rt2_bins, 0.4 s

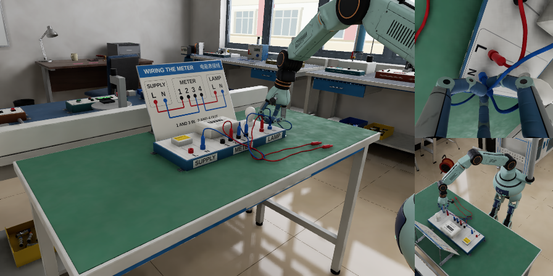R 582 -302 63, 20 1 -98, 94 -28 19, 6, tips 0 -4 120, 12 7 134, -12 7 135. Base. Camera 27 742 423, 61 -71 -35, -76 -65 2

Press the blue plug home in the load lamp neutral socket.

0 128 128 118 128 127 128 247 128 128 128 128 128 128 128 128 128 128 128 128
